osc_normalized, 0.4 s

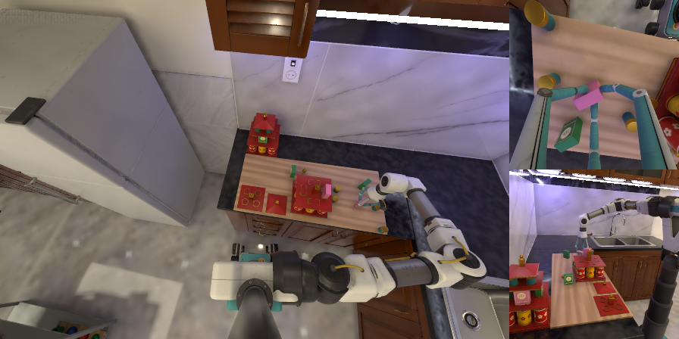R 387 -602 70, -1 0 -100, 46 89 0, 26, tips 0 -19 199, 16 10 199, -17 10 199. Base. Camera 39 -12 1137, 46 2 -89, 2 -100 -1

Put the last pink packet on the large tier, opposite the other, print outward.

[0.009, 0.049, 0.293, -0.005, 0.002, 0.070, 0.88, 0.000, -0.007, 0.000, 0.007, 0.002, 0.002, 0.000, 0.000, 0.000, 0.000, 0.000, 0.000]
